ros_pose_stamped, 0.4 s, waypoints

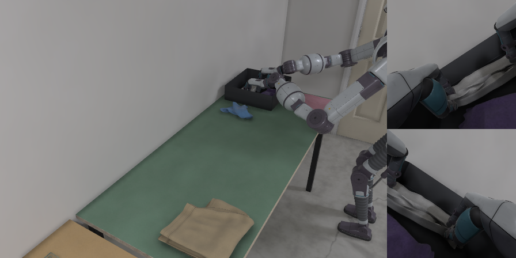R 877 -113 866, 41 0 -91, 91 0 41, 4, tips 23 37 154, 30 62 155, 3 60 154. L 873 104 868, 41 0 -91, -91 -1 -41, 4, tips 20 -36 153, 30 -60 154, 11 -62 155. Base. Camera 24 2096 1905, 47 -71 -52, -84 -54 -2
right_pose: {position: {x: 0.8769, y: -0.1129, z: 0.8661}, orientation: {x: 0.690, y: 0.693, z: 0.148, w: 0.147}}
right_gripper: {position: 0.0039}
right_thumb: {thumb_x: 0.0229, thumb_y: 0.0367, thumb_z: 0.1537}
right_index: {index_x: 0.0298, index_y: 0.0616, index_z: 0.1546}
right_middle: {middle_x: 0.0033, middle_y: 0.0603, middle_z: 0.1544}
left_pose: {position: {x: 0.8727, y: 0.1040, z: 0.8681}, orientation: {x: -0.696, y: 0.687, z: -0.152, w: 0.147}}
left_gripper: {position: 0.0042}
left_thumb: {thumb_x: 0.0201, thumb_y: -0.0364, thumb_z: 0.1529}
left_index: {index_x: 0.0302, index_y: -0.0603, index_z: 0.1542}
left_middle: {middle_x: 0.0111, middle_y: -0.0618, middle_z: 0.1554}
base: {forward: 0.0000, left: 0.0000, turn_left: 0.000}

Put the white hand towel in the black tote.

right_pose: {position: {x: 0.8768, y: -0.1150, z: 0.8684}, orientation: {x: 0.690, y: 0.693, z: 0.146, w: 0.148}}
right_gripper: {position: 0.0000}
right_thumb: {thumb_x: 0.0230, thumb_y: 0.0496, thumb_z: 0.1488}
right_index: {index_x: 0.0294, index_y: 0.0646, index_z: 0.1521}
right_middle: {middle_x: 0.0053, middle_y: 0.0699, middle_z: 0.1529}
left_pose: {position: {x: 0.8725, y: 0.1060, z: 0.8693}, orientation: {x: -0.696, y: 0.687, z: -0.150, w: 0.147}}
left_gripper: {position: 0.0006}
left_thumb: {thumb_x: 0.0226, thumb_y: -0.0484, thumb_z: 0.1489}
left_index: {index_x: 0.0297, index_y: -0.0658, index_z: 0.1532}
left_middle: {middle_x: 0.0068, middle_y: -0.0693, middle_z: 0.1533}
base: {forward: 0.0000, left: 0.0002, turn_left: 0.000}
